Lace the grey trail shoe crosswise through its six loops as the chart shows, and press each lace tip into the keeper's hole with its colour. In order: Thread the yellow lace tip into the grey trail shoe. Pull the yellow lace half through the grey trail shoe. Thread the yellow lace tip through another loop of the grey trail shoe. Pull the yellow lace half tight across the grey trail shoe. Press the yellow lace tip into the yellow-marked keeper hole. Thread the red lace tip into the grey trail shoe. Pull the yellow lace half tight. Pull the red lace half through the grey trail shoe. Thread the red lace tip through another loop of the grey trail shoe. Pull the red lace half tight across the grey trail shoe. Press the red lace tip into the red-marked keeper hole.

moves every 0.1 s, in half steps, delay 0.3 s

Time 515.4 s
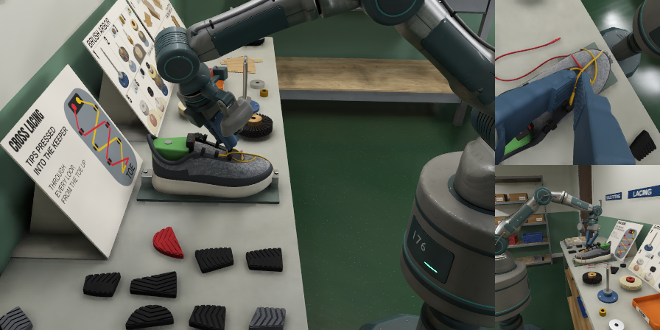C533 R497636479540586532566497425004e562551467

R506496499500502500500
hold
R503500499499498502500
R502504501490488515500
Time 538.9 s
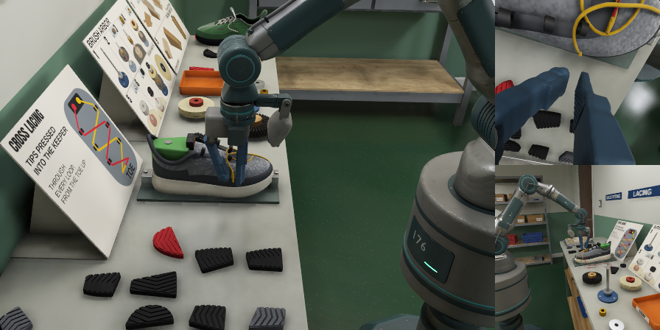C533 R500646459500600500600500500013e582532468

R496460502500588500500
R495454505496604502500
R496462508494604506500
R495470516487604514500
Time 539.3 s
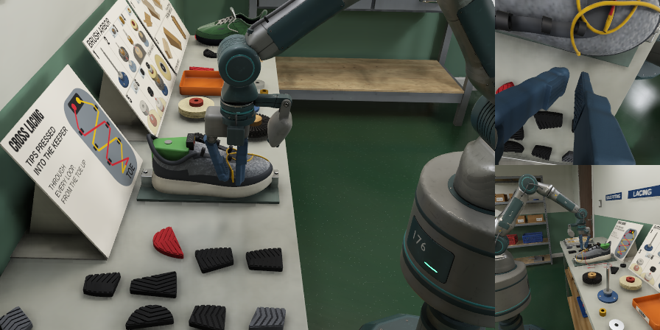C533 R500645459500600500599500488013e582532468

R494476524484602522500
R495480529482602526500
R495482527480598526500
R496486522484580520500
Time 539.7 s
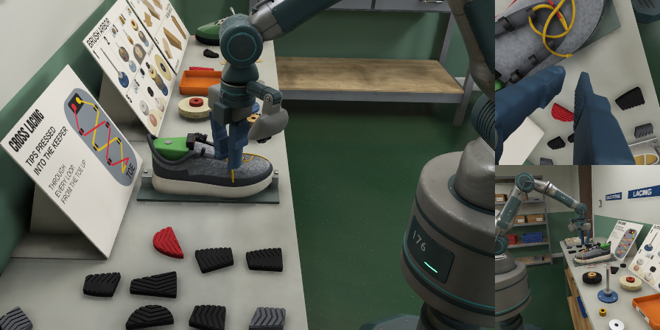C533 R498637460494600497562501422018e587529470

R497490514489560515500
R498494508491550512500
R499494508490554512500
R500498508480570509500
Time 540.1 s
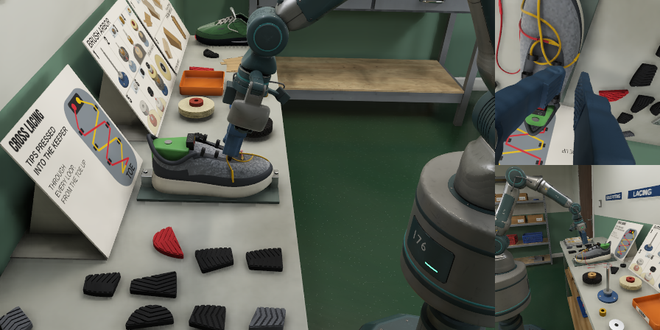C533 R497634466474597496497495400018e596524472

R500504504468588506500
R498508501463598504500
R499512499462598502500
R501514496460598503500
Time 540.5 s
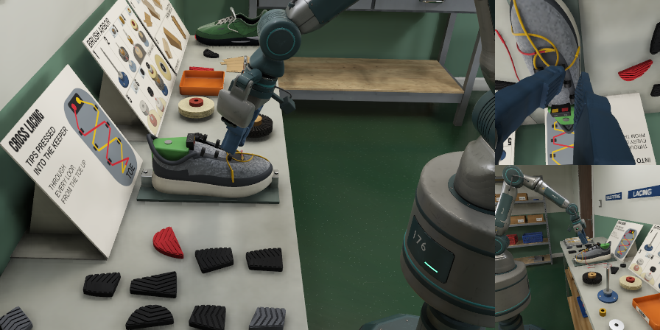C533 R496633468466594500455483412018e599522472

R500512496465592503500
R501506496479558503500
R500500498
hold
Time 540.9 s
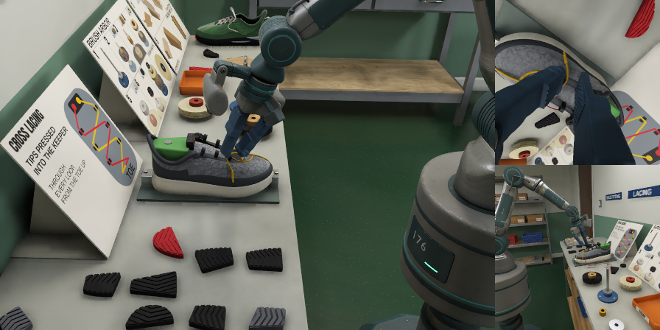C533 R495636468464593499411465472018e598523472

R502496500500500500500
hold
R502500500
R498510502
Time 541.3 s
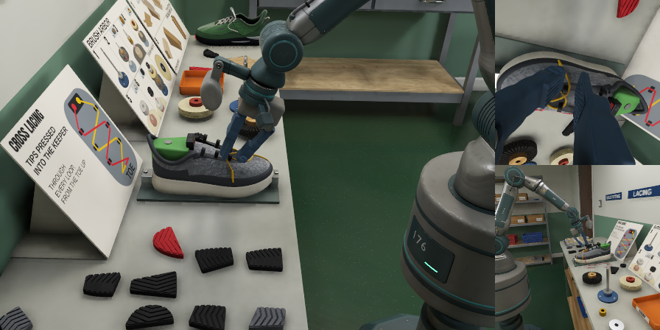C533 R495637468463593500407463500018e597523472

R496520506
R498520510
R502512514
R506504514
R508500512
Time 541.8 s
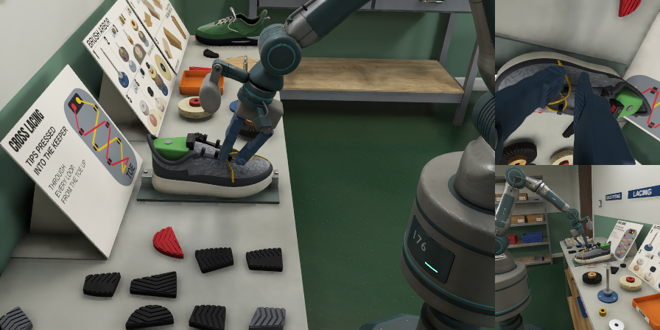C533 R494640469463593500407463500018e595524472

R506500512
R504498516
R504498518
R504498518
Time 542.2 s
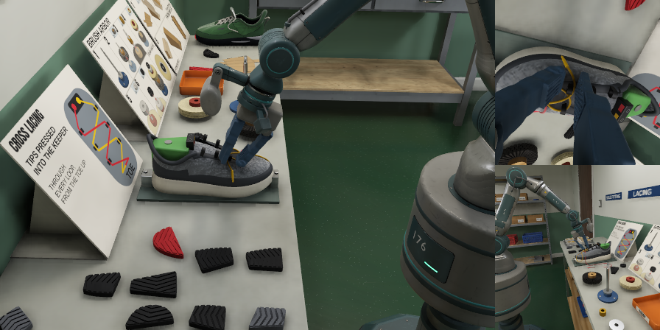C533 R495642471463593500407463500018e595524473

R504498518
R504498518
R504498512
hold
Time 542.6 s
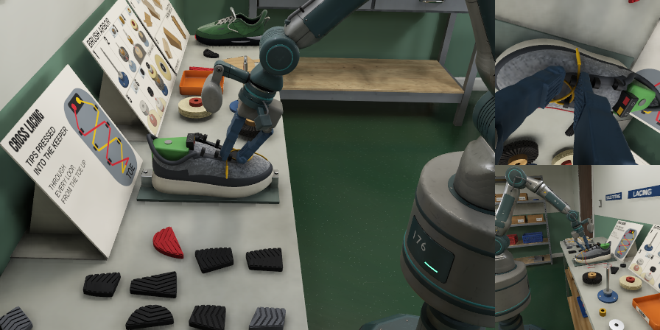C533 R495642475463593500407463500018e595524474

hold
hold
hold
R502494500
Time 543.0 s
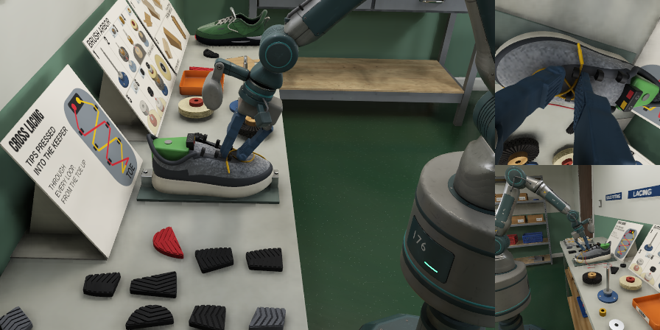C533 R495642477463593500407463500018e595524475

R500488498
R502476496
R506470494
R506478496
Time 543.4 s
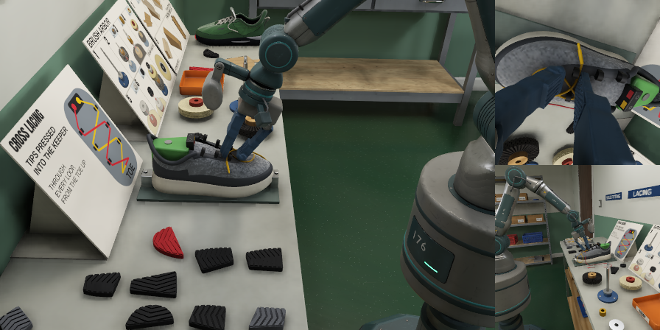C533 R495642477463593500407463500018e595524475

R504490498
hold
hold
R506492492518462502494
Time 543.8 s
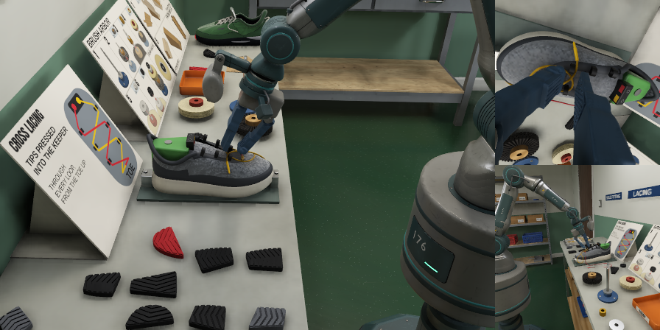C533 R495637477463593500407463500018e597523475

R510486486538426502500
R512484483546412501500
R508486486543414502500
R504488487533430500500
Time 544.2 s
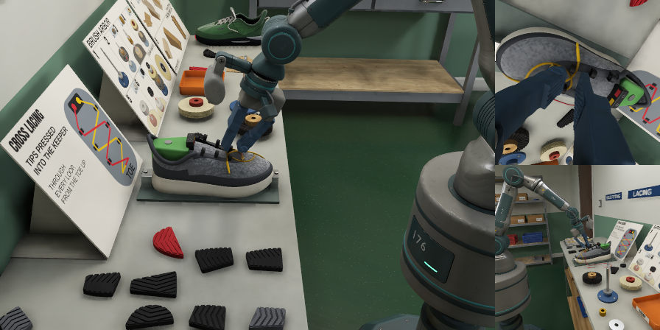C533 R496637476462593501409463479012e598523475

R503494490522446496500
R504498490517454496500
R502498490514454495500
R502498489513454493500
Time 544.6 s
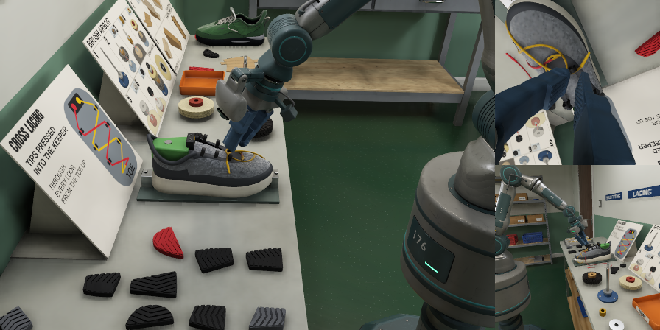C533 R497634473460591505435475428012e601521473

R500502488510454490500
R499504489510454489500
R501504489510450486500
R501506485512434483500
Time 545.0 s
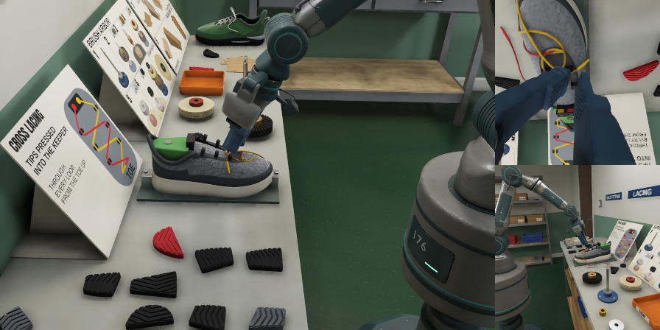C533 R497635471463593501468488406012e600522473

R497508480515416478500
R498510478518406476500
R498510479519404477500
R501510481518404477500
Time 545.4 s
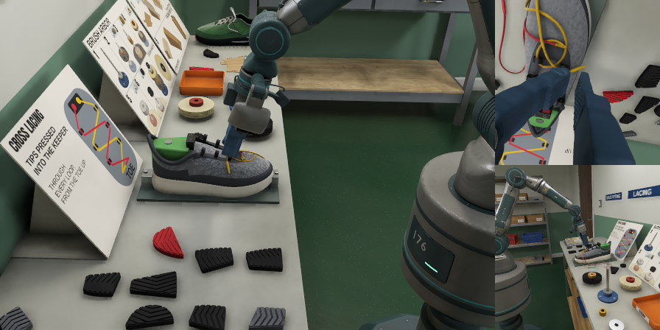C533 R496636468475597495511497401012e595524473

R503512483513408480500
R504512487500426489500
R507508489488446497500
R509506492481454500500
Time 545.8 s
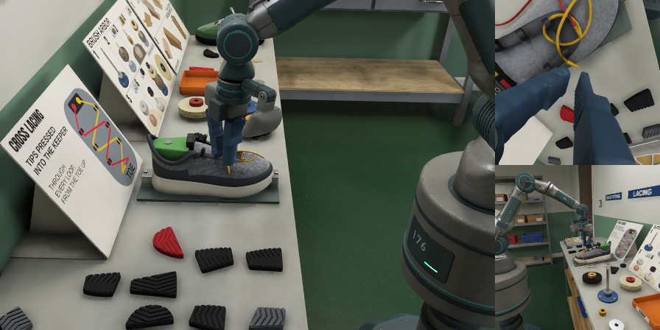C533 R496639464496600497574501433012e584530471

R510508493479456501500
R509510490479456502500
R510508491479454500500
R511508492480454500500
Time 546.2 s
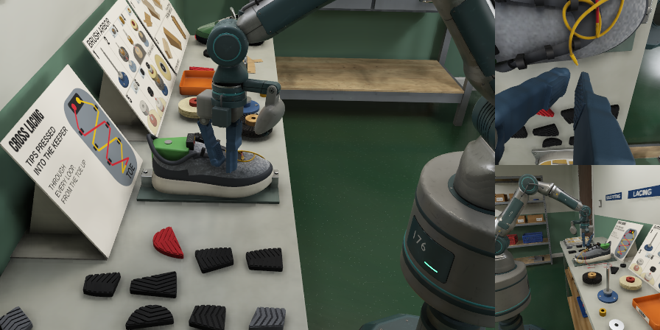C533 R497641462502599487595494469012e580533472

R511508493480458500500
R508504496488474500500
hold
hold
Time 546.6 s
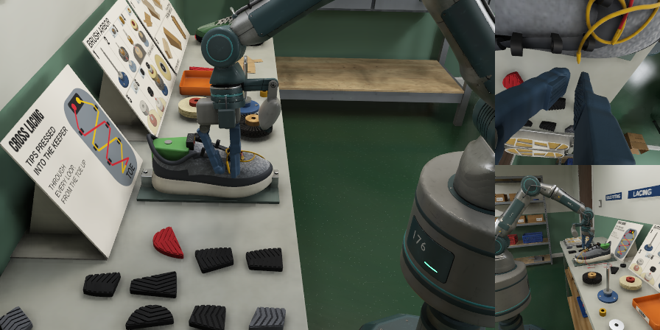C533 R498644460509596473600492504012e577536475

hold
R504512502500494500500
R505526509500488500500
R504524515
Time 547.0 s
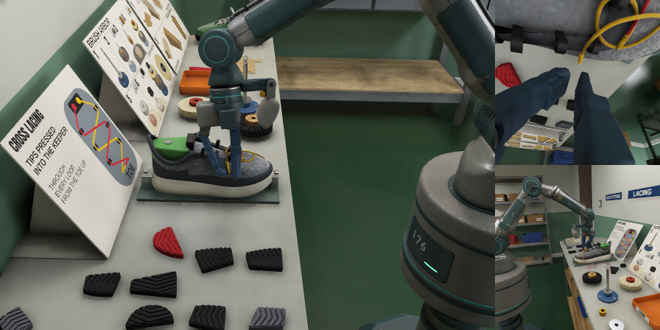C533 R499644459511595471599493512012e575537476

R502510516500496500500
R503500510
hold
hold
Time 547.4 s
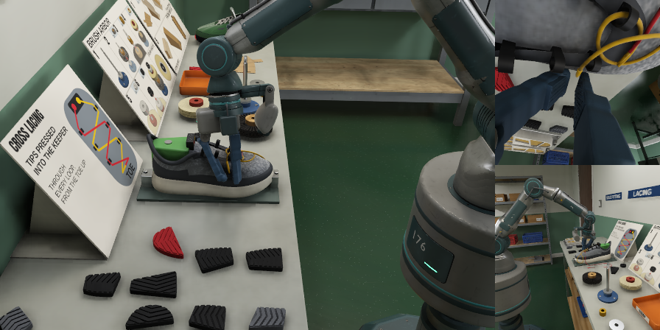C533 R499649462512595471598492517012e573539477

R502496498500502500488
hold
hold
hold
hold
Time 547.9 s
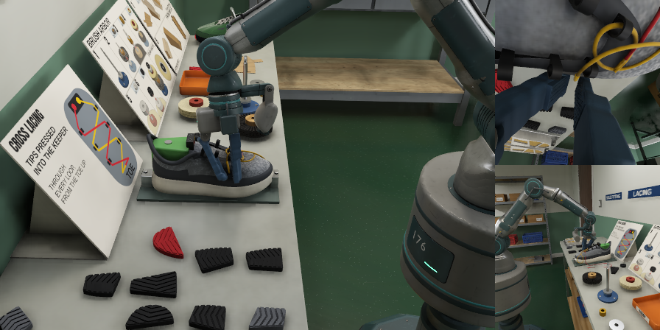C533 R499649463513595471598492517012e573539478

hold
R509462505506498503500
R514428512513498506500
R526430518523496510500
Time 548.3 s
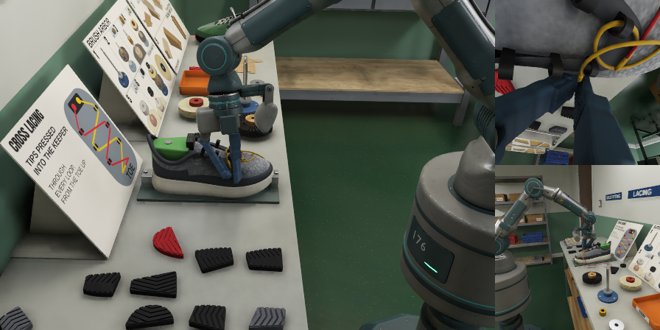C533 R499649462513595471598492517002e573539478

R533458523532496513500
R534472526536494514500
R536472527538494515500
R540482524536494513500
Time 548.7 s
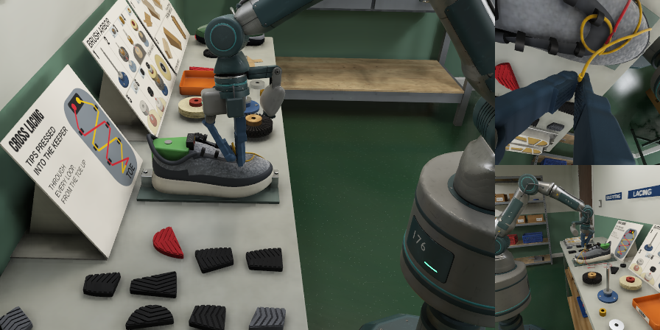C533 R501640465510597477598494518002e581532476

R545492520534496511500
R547498518532496511500
R547500517532496513500
R550504514530496513500
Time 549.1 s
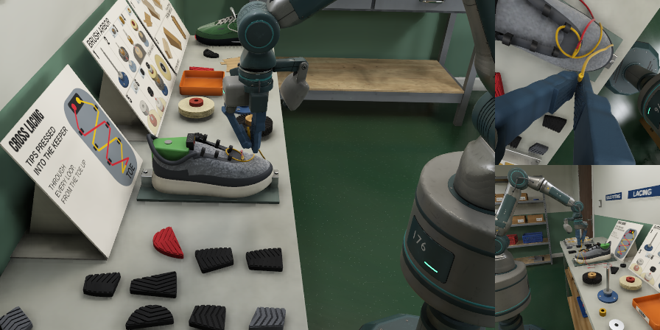C533 R509634471498600506598501522002e594524472

R551510510530496511500
R551514510531496509500
R551514510530496512500
R553512511528496511500
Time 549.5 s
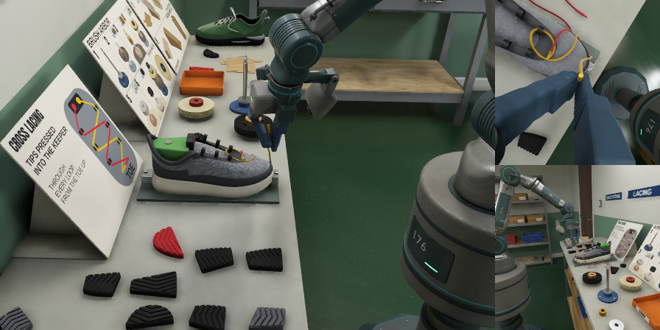C533 R519634475488595529597505525002e605520468

R553512511528496511500
R553514512530496510500
R553516510532496511500
R558528514541494515500
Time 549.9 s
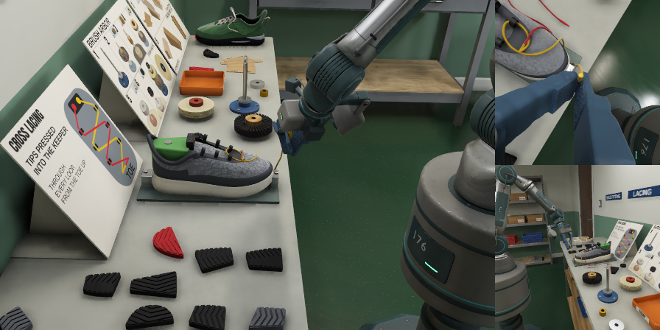C533 R530638477479585548595507530002e611518465

R562542517550494520500
R541558516550494520500
R517570513545494519500
R503578513541494517500
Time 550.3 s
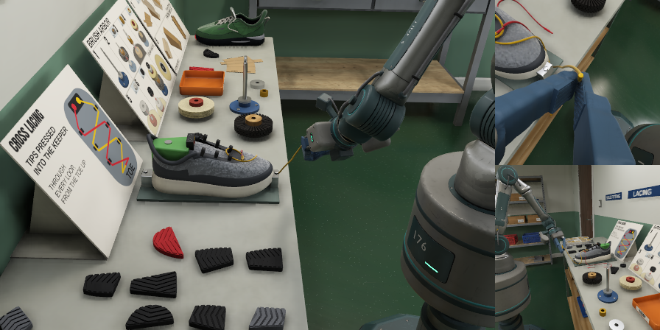C533 R540641480471571564594508534002e609519459

R496578514539494517500
R495578513537494515500
R491580512540494515500
R488582512540494515500
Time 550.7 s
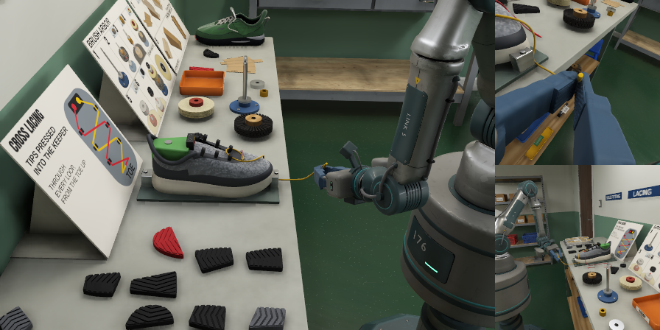C533 R546656483457535583590507543002e584540436

R483584511537494515500
R474586511532494513500
R463582507524496511500
R456576507519496507500
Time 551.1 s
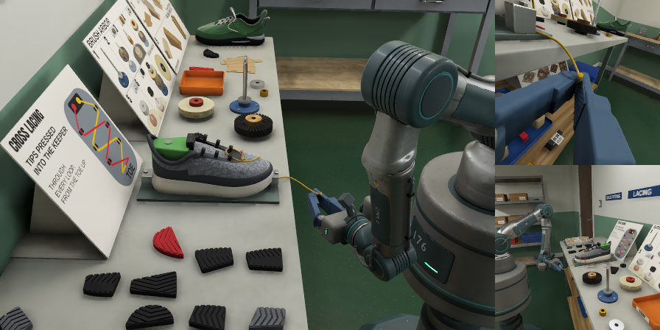C533 R543674485451504587587504549002e562578420

R456570504516496506500
R458566503514496505500
R467558501
R477550502
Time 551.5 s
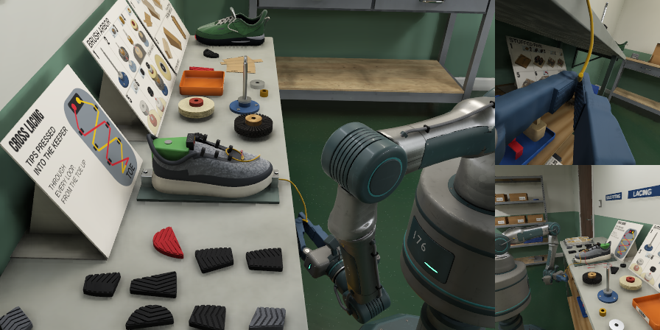C533 R536692486449482584586501552002e552611423

R489530502
hold
R500498500
R501496498500500500500
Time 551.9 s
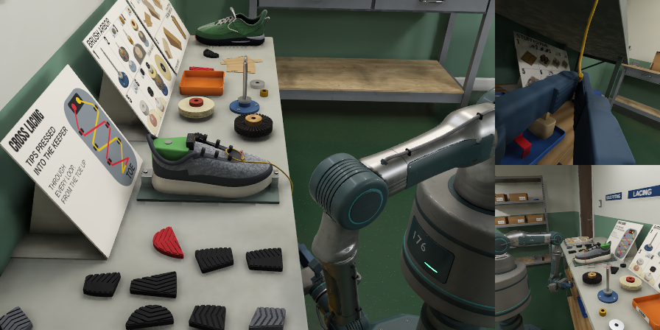C533 R529705487449475582585500553002e550627428

hold
R502498501
hold
hold
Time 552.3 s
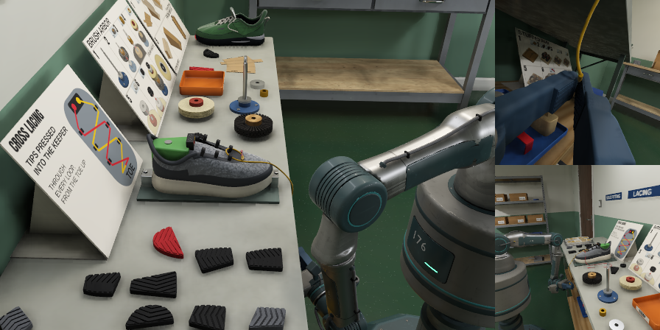C533 R528706487448476582585500553002e550628428

hold
hold
hold
hold
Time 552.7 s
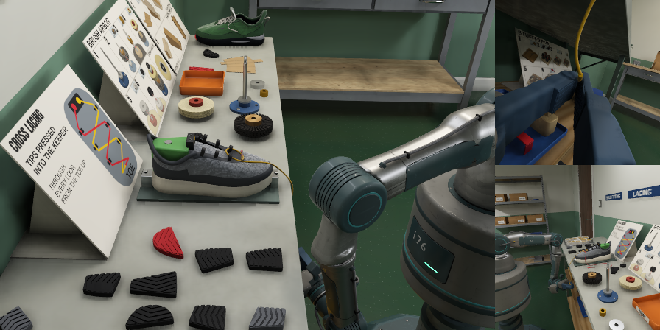C533 R528706487448476582585500553002e550629428

hold
hold
hold
hold
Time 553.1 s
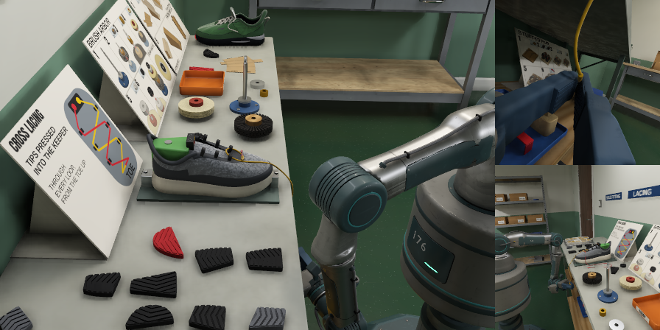C533 R528706487448476582585500553002e550629428

hold
R500502512
R498506522
R497508527
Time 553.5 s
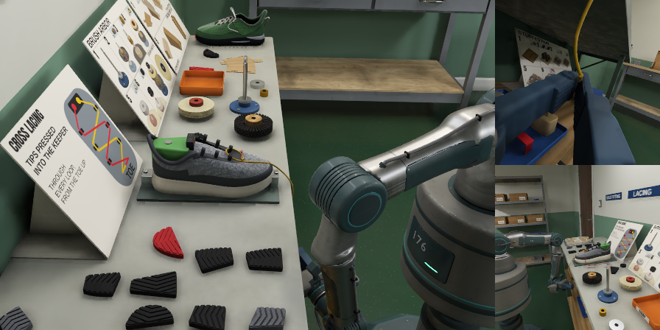C533 R528706487448476582585500553002e550629428

R498506525
R502502516
R501500506
hold
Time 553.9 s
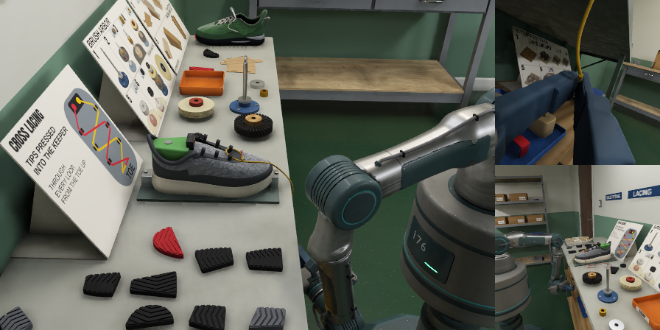C533 R528708490449475582585500553002e548630432

hold
hold
hold
hold
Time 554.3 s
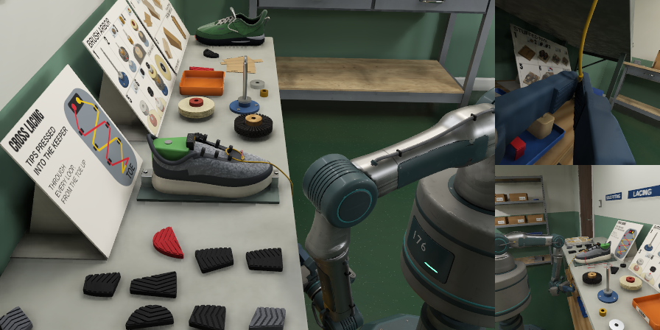C533 R527708492448476582585500553002e548631434

R501498503
hold
hold
hold
hold
R500498500500500500521
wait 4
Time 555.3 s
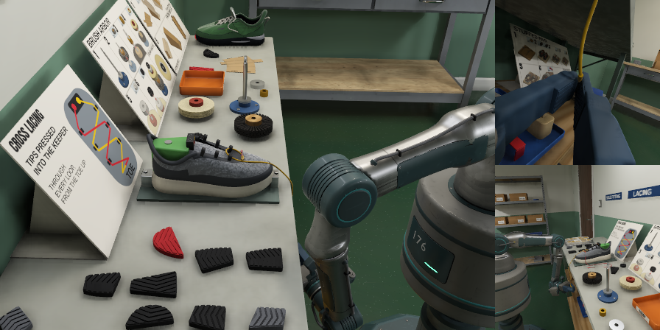C533 R527708493448476582585500553002e548631434

hold
hold
hold
R509492489
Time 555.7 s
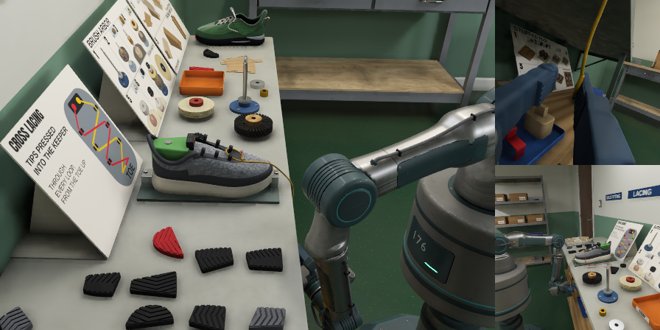C533 R527708492448476582585500553027e548631434

R523484472
R531478458
R536476456
R533476457
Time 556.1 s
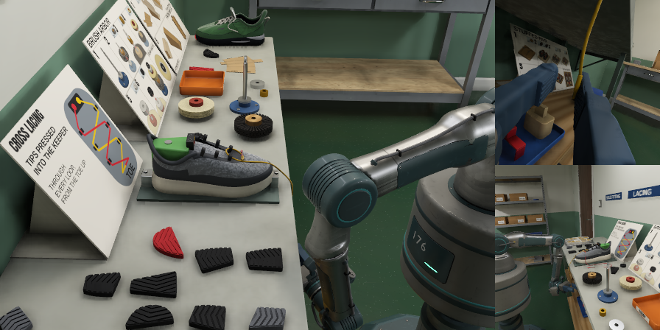C533 R528708492448476582585500553027e548630433

R533476457
R526482467
R514490485
hold
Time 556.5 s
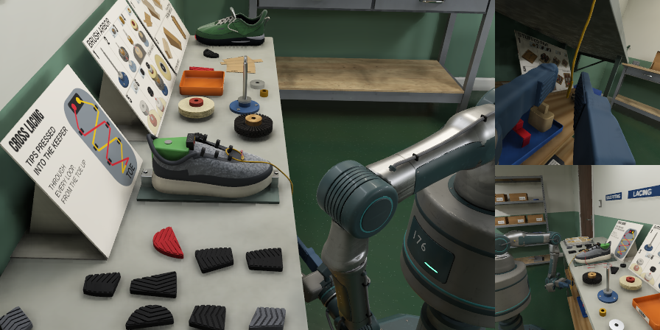C533 R535703483448476582584500554027e554626421

hold
hold
hold
hold
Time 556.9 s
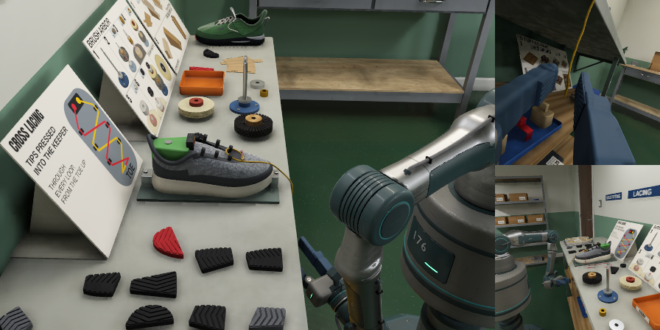C533 R538701478448476582585500553027e557624415

hold
hold
hold
hold
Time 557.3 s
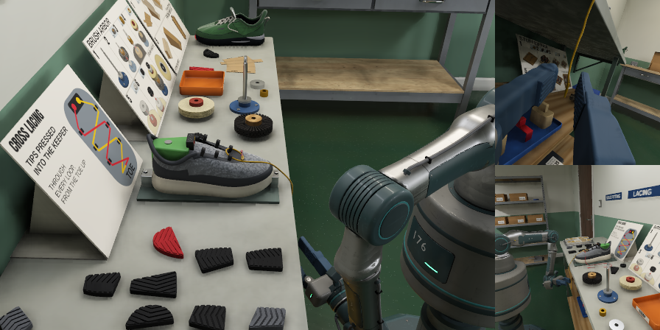C533 R538701478448475582585500553027e557624415

hold
hold
hold
hold
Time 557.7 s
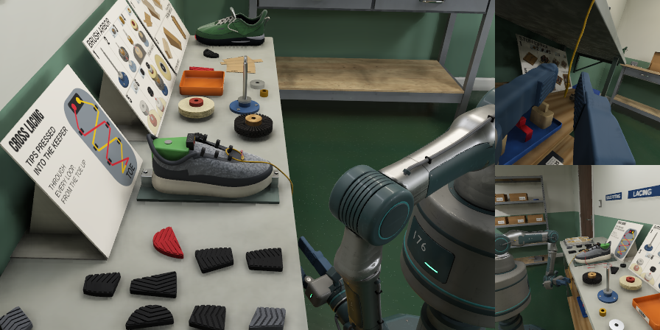C533 R538701478448475582585500553027e557624415

R486500517500500500488
R472502532
R469502537
R475498532
R478494527
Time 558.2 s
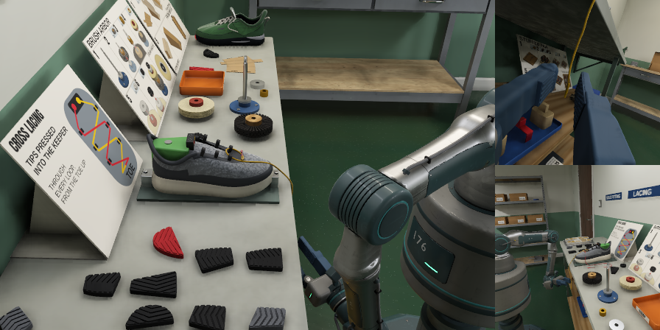C533 R537701479448475582585500553027e556625417

R482492524
R490494515
hold
hold
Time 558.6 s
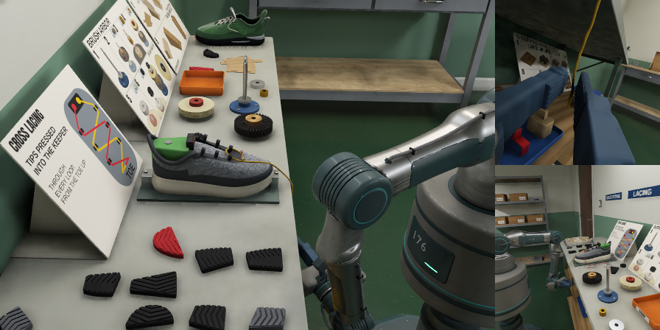C533 R531702486449475582585500553015e550624426

hold
hold
hold
hold
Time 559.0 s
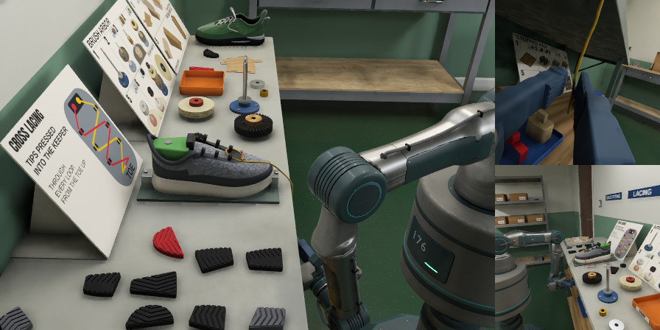C533 R529701488448475582585500553015e549624428

hold
hold
R502496501500500500491
hold
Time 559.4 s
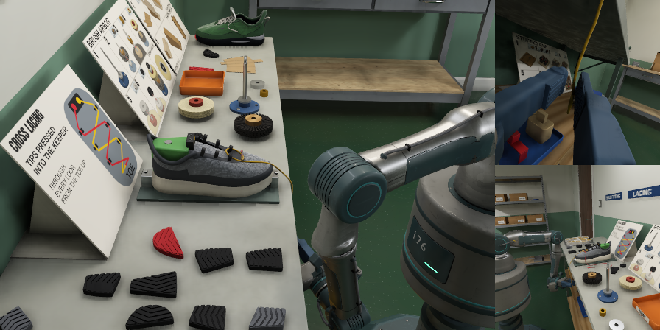C533 R529701488448476582585500553015e549624428

R500498500
hold
hold
hold
